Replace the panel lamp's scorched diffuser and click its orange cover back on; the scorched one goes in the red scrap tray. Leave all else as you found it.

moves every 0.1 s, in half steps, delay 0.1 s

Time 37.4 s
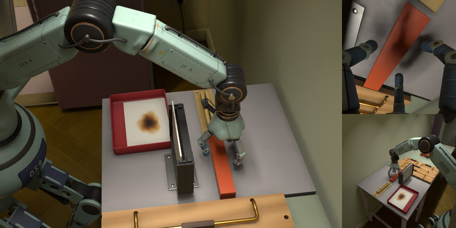C546 R532732435500600500600500510080t500452647i542524647m458524647e456626440

R497514500
R497504500
hold
R500500500
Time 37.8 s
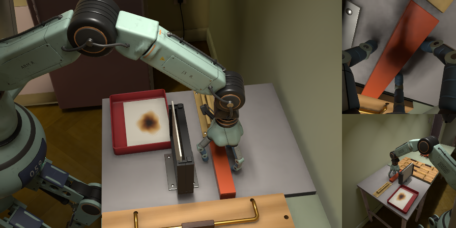C546 R531736435500600500600500510080t500452647i542524647m458524647e457628440

Rt500506500i495497500m505497500
R497500500t500512500i490494500m510494500
Rt500512500i490494500m510494500
Rt500513500i489493500m511494500
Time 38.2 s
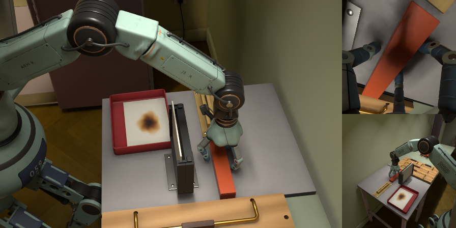C546 R531736435500600500600500510065t500460647i535521647m464521647e457628440

Rt500503499i497498499m503498499
Rt500509497i489493496m511493496
Rt500516494i480488491m519488492
Rt500521493i477486490m523485490
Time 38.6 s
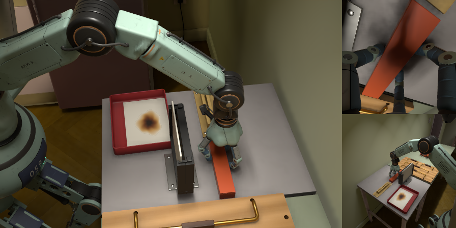C546 R531736435500600500600500510052t500465647i529518646m471518646e457628440

Ri481486491m518487492
Rt500523492i483483492m514488494
Ri486484493m512487494
R500498500t500522492i487483493m512486494
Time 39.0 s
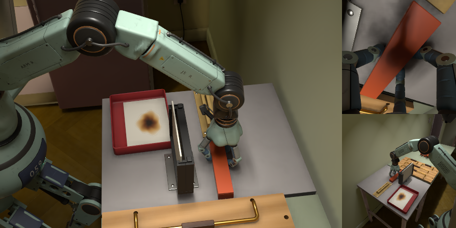C546 R531736435500600500600500510044t500466646i522517644m478516644e457628440

R500490500
R500478500i488482492m511485494
R500458500
R500440500
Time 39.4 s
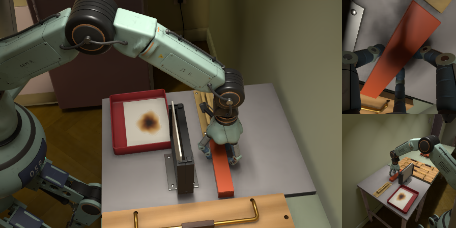C546 R531733435500600500600500510044t500465646i523517645m478516644e456627440

R500420500500500503500i488481493m510484494
R500404500
R500396500500498503500t500523492i489481493m509484494
R500398500
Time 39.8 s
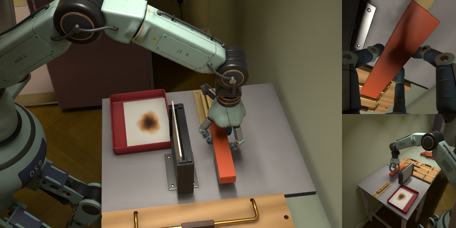C546 R531714435499600500600501510044t500464647i523516645m478515645e452620440

R502398501498500503500
R497400500i490481493m508485495
R481414498500500503500
R461434495i491481493m507484495
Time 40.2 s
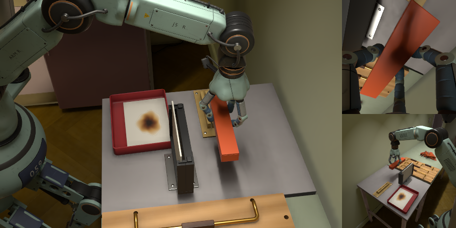C546 R530693435498600499599502510044t500464647i523515645m477515645e447614441

R435462493500500503500
R415486493
R411500495i492481493m506484495
R418504496499500502500
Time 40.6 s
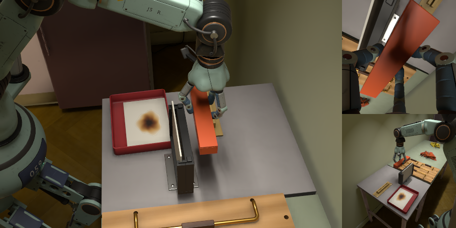C546 R515686433497600500599503510044t500464647i523515645m477514645e435603440

R440504497
R464502498t500525491m505483495
R484502498
hold
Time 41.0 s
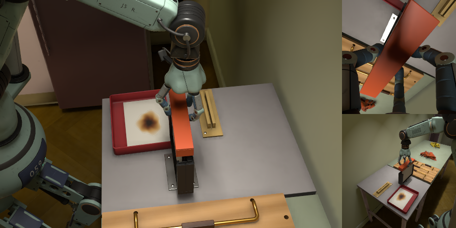C546 R503687433496600499599504510045t500463647i523515645m477514645e425595441

R500500500
hold
R500500500
R501506498499496502500
R500514497499492502500
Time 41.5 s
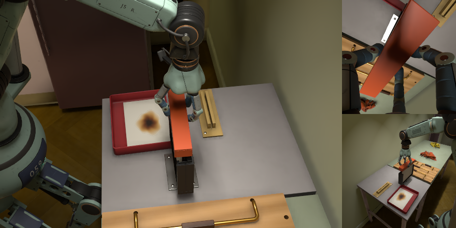C546 R503687433496600499599504511045t500463647i523515645m477514645e424595441

R498520499
R500524500
R500522500
R500520500
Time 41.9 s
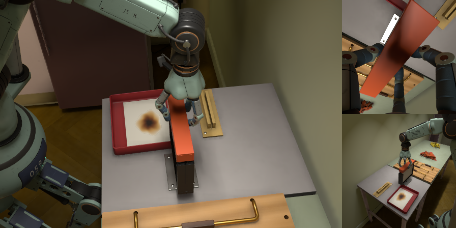C546 R503692433495600499599505514045t500463647i523515645m477514645e426596440

R500518500
R500516500
R497516500
R496516499i493482494m505484495
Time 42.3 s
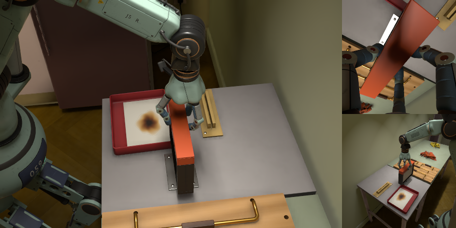C546 R503695433496600499599505514045t500463647i523515645m477514645e427597440

R496522499
R496526499t500524492i482488491m517489491
R496526499
hold
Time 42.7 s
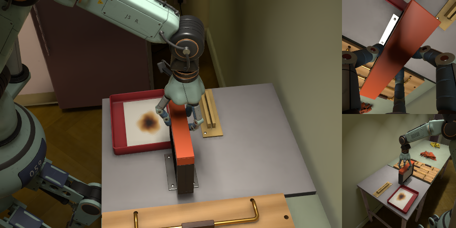C546 R503696433496600499599504514043t500465646i521516644m479515644e428597440

hold
hold
R498526499t500526491i480483489m519484490
R498530499501500498500t500527490i479482487m520483488
Rt500527490
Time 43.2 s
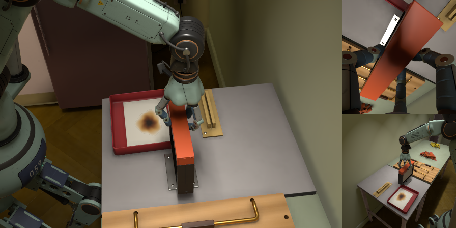C546 R503696433495600499599505514040t500467645i518518643m482517643e428597440

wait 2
R500518500
R500510500
R500502500
R500494500
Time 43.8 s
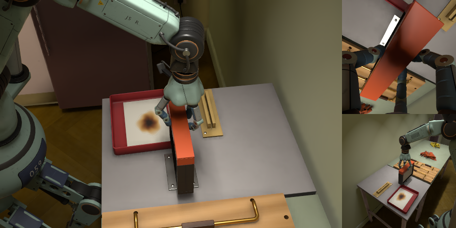C546 R502696433495600499599505514039t500467645i517518643m482518643e428597440

R500494500
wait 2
R503498500t500514496i490490495m510490495
R506498499t500500499i499500500m501500500
R506490499t500498500i502501500m498501500
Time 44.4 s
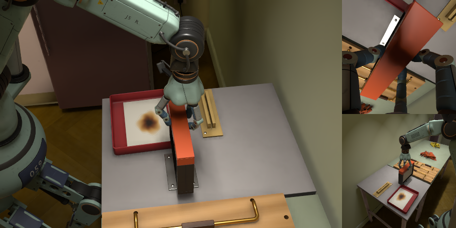C546 R503696433495600499599505514039t500467645i517518643m482518643e427597440

R504478501t500497500i504502500m496502500
R502460501t500492500i515506501m486506501
R497444500t500479500i524509503m476509503
R482436497t500482500i522507502m478507502
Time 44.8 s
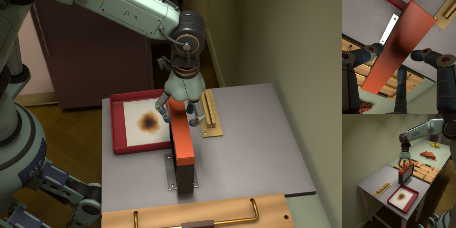C546 R503691433496600499599504514051t500460646i522521644m477520644e426596440

R469430494t500492500i515503501m485504501
R459436494t500501500
R456444495i504500501
R464460495m498500501
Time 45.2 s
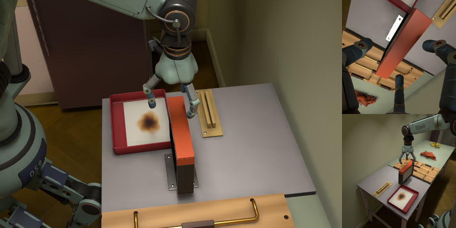C546 R497677432496600499599504514090t500445646i544527646m456527646e417591441

R478476496i501500500
R491490498
hold
hold
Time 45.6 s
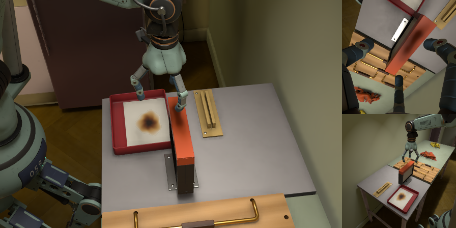C546 R492670431496600499599504514091t500446646i546527647m454527647e411588441

hold
hold
hold
hold
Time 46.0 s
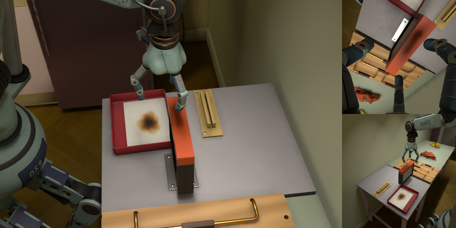C546 R492671431496600499599504514091t500446646i546527646m454527647e411588441

hold
hold
hold
hold
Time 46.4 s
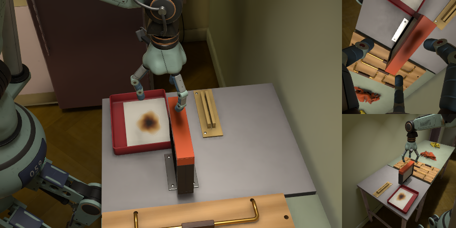C546 R492671431496600499599504514091t500446646i546527646m454527647e411588441

done
